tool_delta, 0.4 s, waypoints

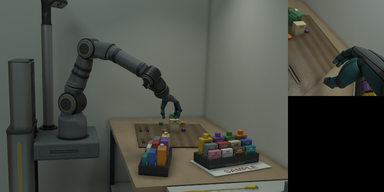R 119 326 1488, -5 99 14, 93 -1 37, 40, tips 13 13 104, 18 66 105, 3 66 105. Base. Camera 470, 0 16 99, 100 -2 0

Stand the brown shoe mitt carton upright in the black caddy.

R607564514505488447499t500500500i500499500m500499500 B500500500
